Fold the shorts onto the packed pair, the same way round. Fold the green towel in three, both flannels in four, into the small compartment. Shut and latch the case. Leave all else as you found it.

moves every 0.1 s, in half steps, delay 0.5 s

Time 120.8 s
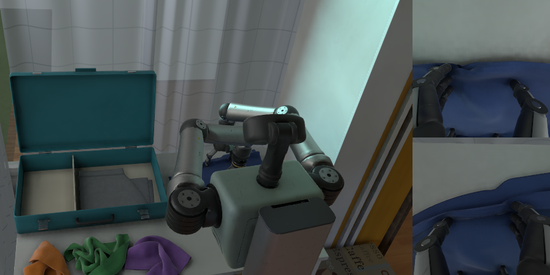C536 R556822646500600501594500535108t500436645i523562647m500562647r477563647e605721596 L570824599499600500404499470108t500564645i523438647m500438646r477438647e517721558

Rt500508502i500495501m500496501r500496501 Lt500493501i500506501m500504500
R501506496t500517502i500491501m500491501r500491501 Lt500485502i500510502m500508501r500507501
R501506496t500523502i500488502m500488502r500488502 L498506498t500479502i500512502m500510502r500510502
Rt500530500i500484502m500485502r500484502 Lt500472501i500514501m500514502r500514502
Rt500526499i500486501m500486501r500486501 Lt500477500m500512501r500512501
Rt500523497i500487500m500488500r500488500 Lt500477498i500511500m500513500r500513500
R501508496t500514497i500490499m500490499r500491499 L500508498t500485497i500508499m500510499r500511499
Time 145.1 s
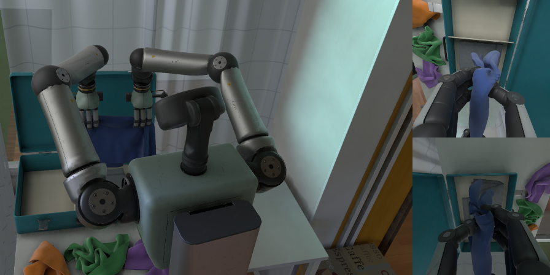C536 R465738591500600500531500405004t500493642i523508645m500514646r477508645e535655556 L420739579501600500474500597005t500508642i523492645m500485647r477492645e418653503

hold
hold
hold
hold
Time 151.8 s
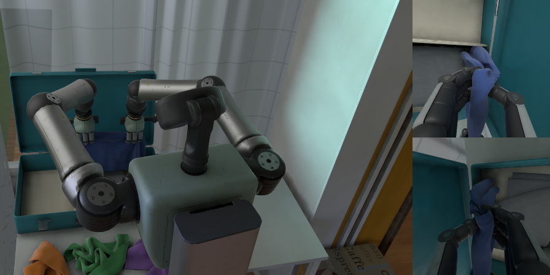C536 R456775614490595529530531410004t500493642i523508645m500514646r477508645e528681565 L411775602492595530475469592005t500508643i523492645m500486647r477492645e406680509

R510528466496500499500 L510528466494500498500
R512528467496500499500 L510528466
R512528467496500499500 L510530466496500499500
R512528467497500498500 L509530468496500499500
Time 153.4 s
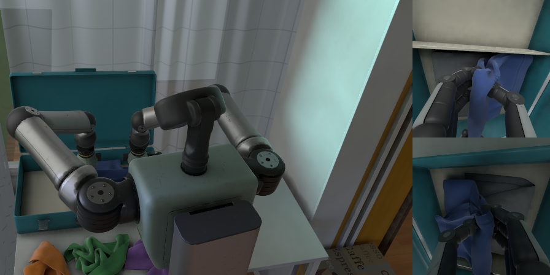C536 R464800584494598518531519407004t500493642i523507644m500514646r477508645e533691569 L419799572495598518475481595005t500508642i523493645m500485647r477492645e395688502

R508524477494500498500 L508524477494500498500
R509520479495500497500 L508518481496500499500
R505514484 L504512486496500499500
R504506491497500501500 L503506492
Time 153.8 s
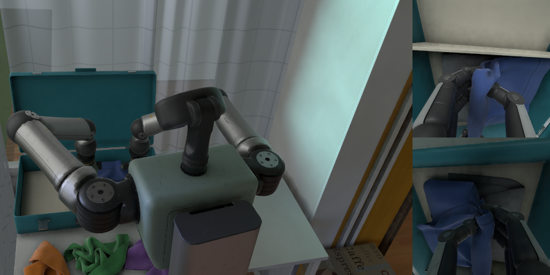C536 R466807578496599513531513406004t500493642i523507644m500514646r477508645e532695568 L421806565497599513474487596005t500508642i523493645m500485647r477492645e395692501

Ri500490496
L504498498
hold
hold
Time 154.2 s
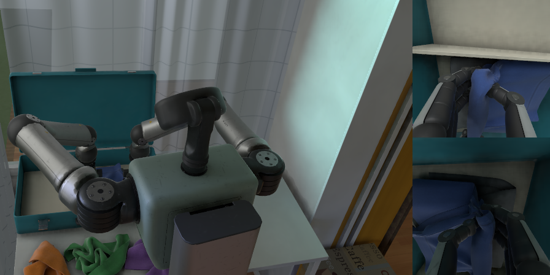C536 R467812573498600508531508405004t500493642i523508644m500514646r477508645e531699568 L422812561498600508474492596005t500508642i523493645m500485647r477492645e395695502

hold
hold
hold
hold
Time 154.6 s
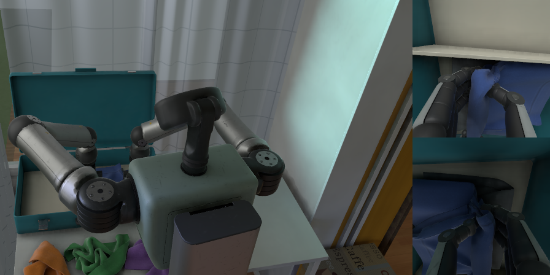C536 R467813572497600506531507405004t500493642i523508645m500514646r477508645e531700569 L422813560498600507474493596005t500507642i523493645m500485647r477492645e395696502

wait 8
R503500495497500498500 L503500495497500498500
R506502492492500497500 L504500491492500497500
R505502489492500497500 L505500489491500499500
R505502489492500497500t500520489 L505500489492500497500m500518493
R505500489494500498500t500511494i500496498m500491496r500496498 L504500491t500488493i500503498m500511495r500504498
R506500492t500494500i500509500m500502499r500509500 L503500492t500506500i500491501m500499498r500492501
R504500493t500481502i500517501m500511500r500517501 L503498495499500502500t500519502i500483501m500490499r500483501
Rt500479503i500517501m500512500r500517501 L503498495t500521503i500483501m500488499r500483501
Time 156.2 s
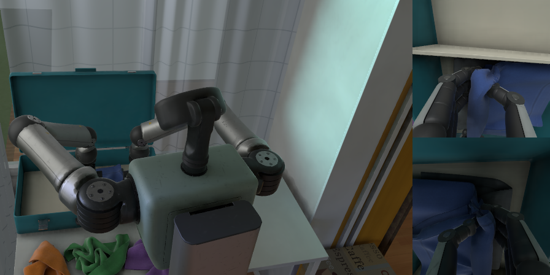C536 R468814571498600504531504405004t500493642i523508645m500514646r477508645e531700568 L422813559499600504474496596005t500507642i523493645m500485647r477492645e396696503

R503498495t500478503i500513501m500511500r500514501 L503498495t500521503i500486501m500488500r500487501
Rt500483502i500506501m500505501r500506501 L502498494t500510501i500494500m500495500r500494500
R503498495t500488501i500501500m500501500r500501500 L502498494t500503500i500499500r500499500
R503498495r500499500 L503496495
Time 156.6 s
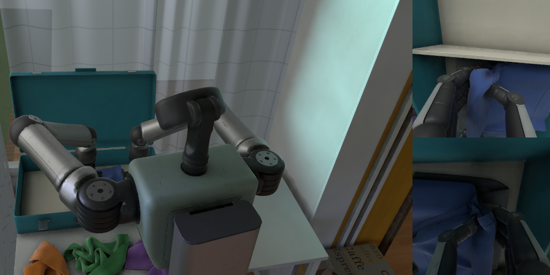C536 R468814569500600500531500405005t500492642i523510645m500515646r477510645e531701568 L423814557500600501474500597006t500508642i523490645m500485647r477490645e396696503

R503498495t500504499i500498499m500498499 L503498495t500497499r500501500
R502498497t500515497i500495499m500495499r500495499 L503498495t500493499i500503500m500503500r500503500
R503498495t500524494i500490498m500490498r500490498 L503498495t500489497i500504499m500505499r500505499
R502498494t500526491i500488497m500488497r500488497 L503498495t500491498i500504499r500505499
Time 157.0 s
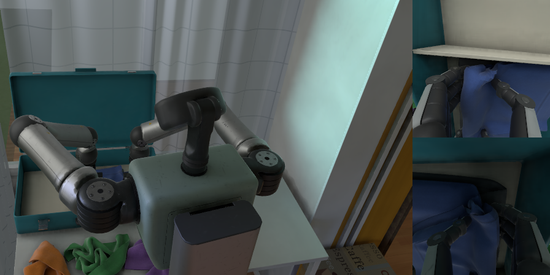C536 R469814568500600500531500405038t500471645i523527646m500527646r477527646e531701568 L423814556500600500474500597038t500529645i523473646m500473646r477473647e396696503

R503498495t500517495i500491498m500491498 L503498495t500495499
R504496493t500505500i500495500m500495500r500496500 L504496493t500499500i500502500m500501500r500502500
R504486491t500497503i500499501m500499501 L504486491t500502502i500501501
R504476486t500495503 L505474489i500500501m500500501
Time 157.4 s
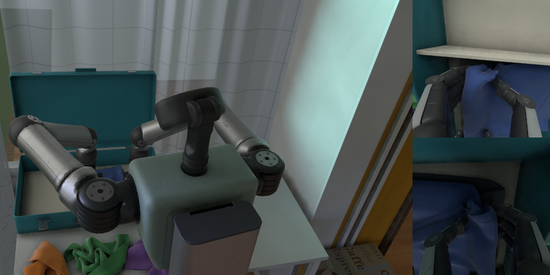C536 R469814568500600500531500405038t500470645i523525646m500525646r477526646e531701569 L423814555500600500474500597036t500527644i523474646m500474646r477474646e395696503

R506470487t500496503i500501501m500500501r500500501 L506470487e498478496
R507470486t500496502i500501501r500501501 L505470484
R505470484t500496502m500501501 L507468483i500501500
R508468481 L506468480t500505500i500497500m500497500r500496500
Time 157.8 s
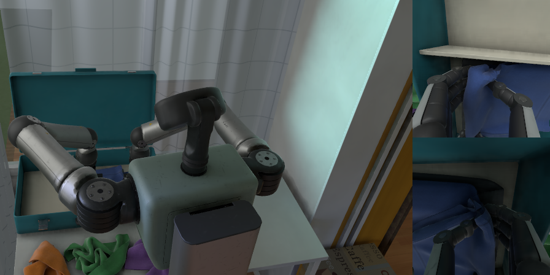C536 R469814567500600500531500405007t500490639i523514644m500515644r477515644e532701569 L424814554500600500474500597024t500519643i523478645m500478645r477479646e395696502

R506464480 L507466478t500506500i500496500m500496500r500495500
R507466478t500496502i500504501m500503501r500503501 L510466478
R508460477t500493501i500507501m500507500r500507501 L509460475
R509456475t500490501i500510501m500510500r500510501 L508456474
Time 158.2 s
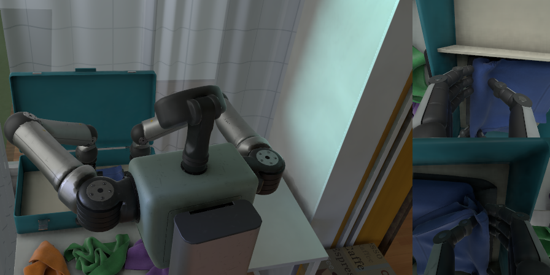C536 R470808564500600500531500405012t500485643i523515645m500515646r477516645e533697569 L424808552500600500474500597026t500521644i523478646m500478646r477479646e394691500

R510454473m500508500 L509454475
R509454472 L509452472
R510456471 L511454469
R509456468 L510458466e494472477
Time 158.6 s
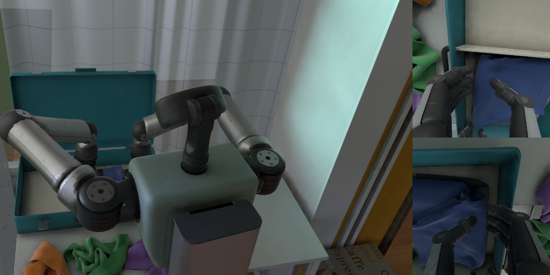C536 R471802560500600500531500405016t500482644i523516646m500516646r477516646e535693570 L426801548500600500474500597034t500526645i523475646m500475646r477475646e391687497

R510458466e503474495 L512460467
R511462469e503472495 L511462469
R509474479 L507474478
hold
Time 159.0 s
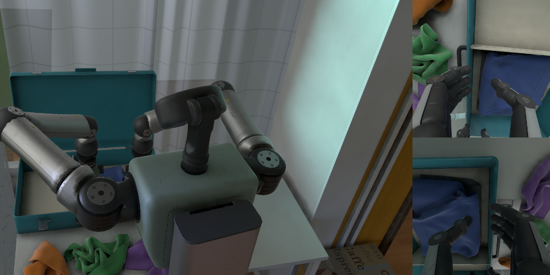C536 R472792554500600500531500405034t500474645i523525647m500525646r477525647e537687570 L427792542500600500474500597036t500527645i523474646m500474646r477474646e388682491

hold
hold
hold
R502498497
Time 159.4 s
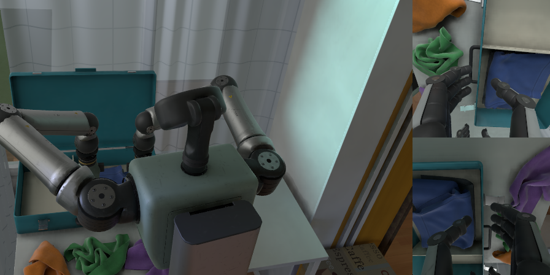C536 R474783548500600500531500405035t500473645i523526647m500526647r477526647e538681569 L429783535500600500474500596036t500527645i523474646m500474646r477474646e387676486

R501498496
R499498497
hold
hold
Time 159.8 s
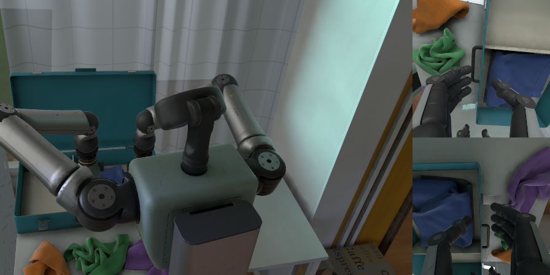C536 R474782547500600500531500405035t500473645i523526647m500526647r477526647e538680569 L429782535500600500474500596036t500527645i523474646m500474646r477474646e386676485

hold
hold
B496499503
B486498510
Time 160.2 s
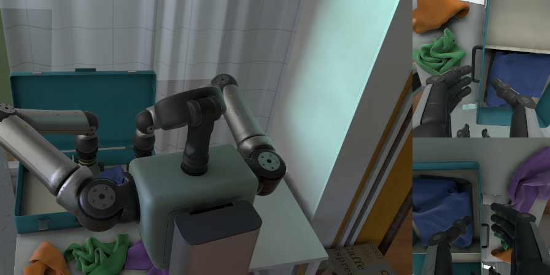C536 R474782547500600500531500405035t500473645i523526647m500526647r477526647e538680569 L429782534500600500474500596036t500527645i523474646m500474646r477474646e386676485

B472495519
B458492528
R506492485 B448490535
R503494490502500501500 B442489539
B442488539
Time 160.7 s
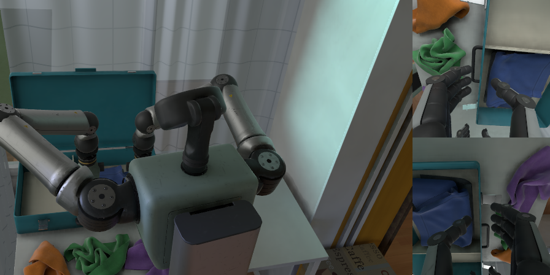C536 R474782547500600500531500405035t500473645i523526647m500526647r477526647e538680568 L429782534500600500474500596036t500527645i523474646m500474646r477474646e387676484

B449489535
B456491530
R500504508 B468493522
B482496513
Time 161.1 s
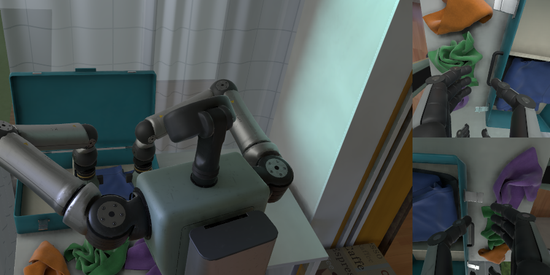C536 R476782529500600500539500408036t500473645i523526647m500526647r477526647e538680556 L432782513500600500466500594036t500527645i523474646m500474646r477474646e393675460

hold
hold
hold
hold
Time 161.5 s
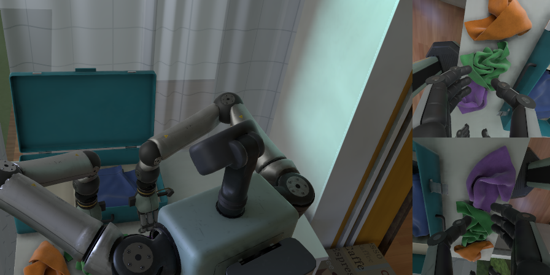C536 R482782504500600500548500412036t500473645i523526647m500526647r477526647e540681538 L440782484500600500456500590036t500527645i523474646m500474646r477474646e407676428

hold
hold
hold
hold
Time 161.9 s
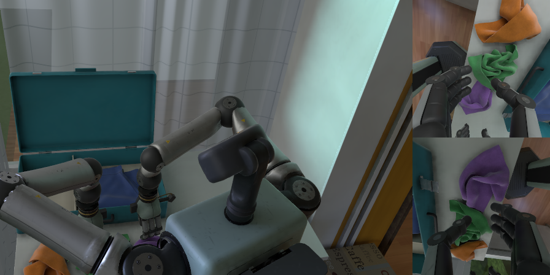C536 R483782500500600500550500414036t500473645i523526647m500526647r477526647e541681535 L441783479500600500454500589036t500527645i523474646m500474646r477474646e410676422

hold
hold
Lt500503501i500496501m500498501r500496502
Lt500514504i500481503m500486503r500478504
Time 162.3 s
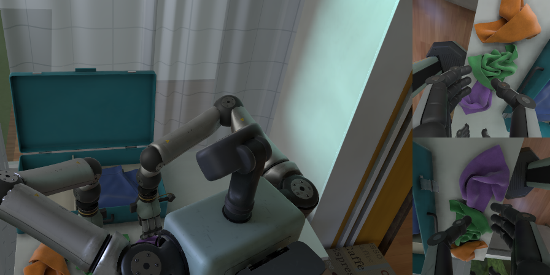C536 R483782500500600500550500414036t500473645i523526647m500526647r477526647e541680535 L441782479500600500454500589036t500527645i523474646m500474646r477474646e410676422

Lt500528505i500453500m500469504r500449499
Lt500539501i500440490m500460500r500438488
Lt500536498i500447484m500465497r500450484
Lt500525496
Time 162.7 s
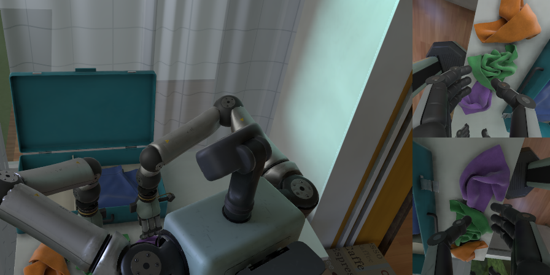C536 R483783500500600500550500414036t500473645i523526647m500526647r477526647e541681535 L441783479500600500454500589036t500527645i523474646m500474646r477474646e410676422

Lt500514496i500485491r500487491
Lt500509497i500490492r500490492
Lt500505498
Rt500497501i500504501m500503501r500504501 Lt500503499
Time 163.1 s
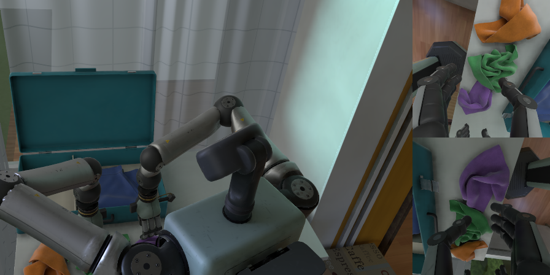C536 R483782500500600500550500414036t500473645i523526647m500526647r477526647e541681535 L441782479500600500454500589084t500549650i523434649m500447651r477431648e410676422

Rt500486504i500516502m500514504r500516502 Li500496497
Rt500472504i500547499m500531503r500550498
Rt500461501i500561490m500538500r500564488 Li500497497
Rt500464497i500554484m500536496r500554484 Li500499499
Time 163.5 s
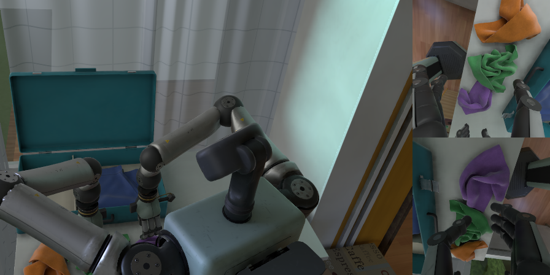C536 R483782500500600500550500414036t500473645i523526647m500526647r477526647e541681535 L441782479500600500454500589126t500573646i523401633m500427647r477402633e410676422

Rt500475496i500532485m500522496r500529486
Rt500486496r500513491
Rt500491497i500509494r500509492
Rt500495499i500507494r500507494
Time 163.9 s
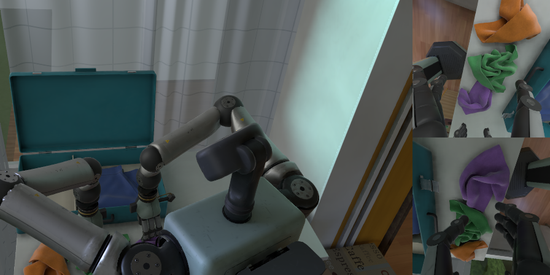C536 R483782500500600500550500414049t500467647i523534649m500533649r477535649e541681535 L441782479500600500454500589126t500576645i523399631m500427647r477398629e410676422

R501498501500498500500t500501499m500497500
R499498501501494501500t500507500m500493500
R496500504503490500500t500511500m500490500
R494502506504484499500t500510499m500489499
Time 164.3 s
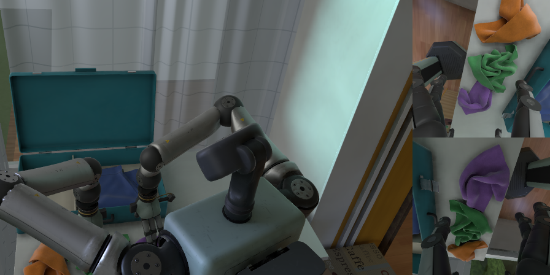C536 R483782500500600500550500414126t500429647i523595635m500573647r477596635e541681535 L441782479500600500454500589126t500576645i523397629m500427647r477398629e410676422

R493502507504482499500t500509499m500489499
R491502508504482501500t500508500m500489500
R491504508504482501500t500506500m500490500
R491506508504482499500t500506500m500489500
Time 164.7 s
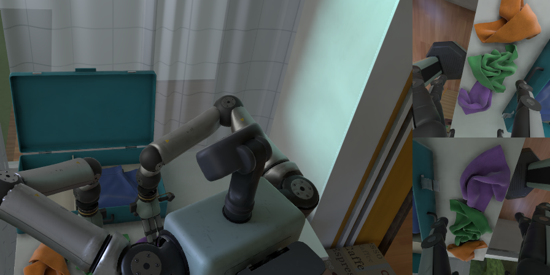C536 R482782501500600500552500415124t500428646i523599633m500570647r477603629e541680535 L441782479500600500454500589126t500576645i523397629m500427647r477398629e410676422

R491508511504482499500t500507499m500489500
R491508511506482500500t500508499m500488500
R493508510504482501500t500508499m500488500
R493510510503482500500t500508500m500488500
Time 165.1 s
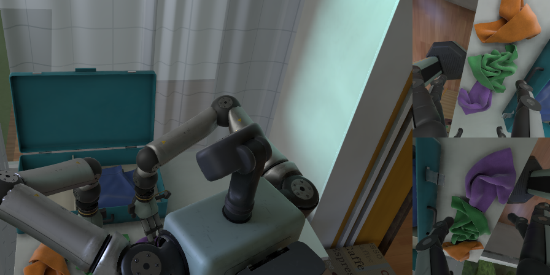C536 R480783502500600503562502422100t500439645i523598633m500556646r477603629e538680533 L441782479500600500454500589126t500576645i523397629m500427647r477398629e410676422

R493512510504482499500t500509500m500488500
R490512510506480500500t500509500m500488500
R490514510504482501500t500509500m500495500
R493514510503482500500t500509500m500495500
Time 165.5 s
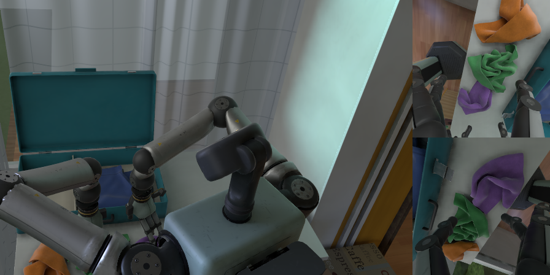C536 R478785505500600507572504431080t500446645i523598633m500544646r477603629e536680531 L441782479500600500454500589126t500576645i523397629m500427647r477398629e410676422

R491514511504482499500t500511500m500497500
R491514511506482500500t500512500
R491516511506482500500t500512500m500498500
R491516511504482501500t500503500i500504496m500493499r500499501
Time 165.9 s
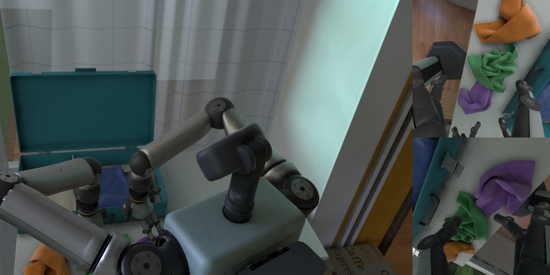C536 R475788507499600510582506443057t500455645i523598633m500530647r477603629e533680530 L441782479500600500454500589126t500576645i523397629m500427647r477398629e410676422

R493518513504482501500t500510497i500502498m500480494r500495504
R493518513503482500500t500502500i500505496m500501500r500500501
R493516513504482499500t500503500
R493516513504482499500m500511503e485504487
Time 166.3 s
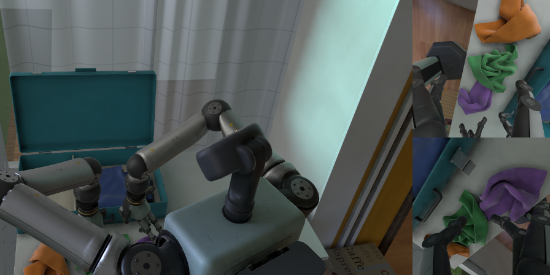C536 R473791510498599513589507454042t500466645i523598633m500525647r477603629e531681528 L441782479500600500454500589126t500576645i523397629m500427647r477398629e410676422

R491518511506482500500
R491520514506482500500
R490524513504480499500
R490526515506480497500
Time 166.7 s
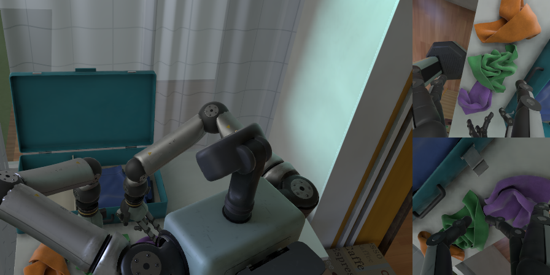C536 R471795512497599515594508466024t500473644i523597634m500514644r477601631e529683527 L441782479500600500454500589126t500576645i523397629m500427647r477398629e410676422

R491530514506482497500
R491532514504484499500
R494530514504484499500e496534501
R494528514504484499500e501542507
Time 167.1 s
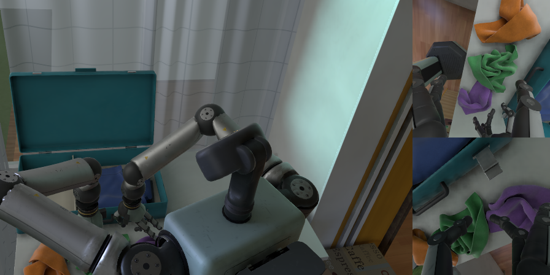C536 R468800516495598518598508481032t500474645i523602630m500524647r477602629e527684525 L441782479500600500454500589126t500576645i523397629m500427647r477398629e410676422

R494526511504486499500e500544506
R497518508504490499500e501530504
R499510504503494500500e500520503
Le500502503
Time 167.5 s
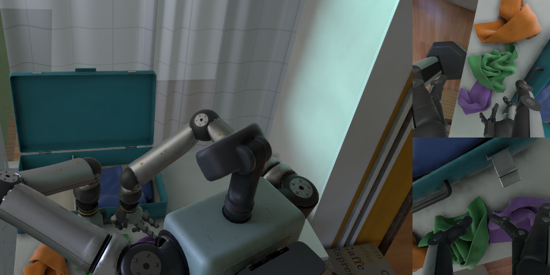C536 R465806519495598521600506495032t500474645i523602630m500524647r477602629e523688523 L441782479500600500454500589126t500576645i523397629m500427647r477398629e410676422

hold
hold
hold
hold
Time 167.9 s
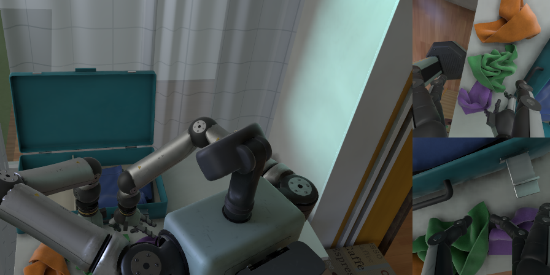C536 R464812522494597523600505505032t500474645i523602630m500524647r477602629e523696524 L441782479500600500454500589126t500576645i523397629m500427647r477398629e410676422

R503500500
R504500501
hold
hold
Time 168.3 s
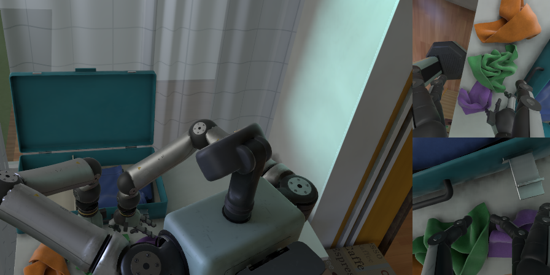C536 R463812522494597524600505506032t500474645i523602630m500524647r477602629e524698525 L441782479500600500454500589126t500576645i523397629m500427647r477398629e410676422

hold
R503504500
R501510501
R501518501e500528500
R501522501e503536503
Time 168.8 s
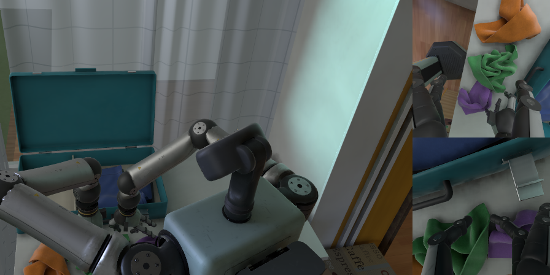C536 R463813522494597523600505506032t500474645i523602630m500524647r477602629e524698525 L441782479500600500454500589126t500576645i523397629m500427647r477398629e410676422

R503524500e500536500
R503524500e503530500
R501522501e501530499
R503522500e501532499
R501514501
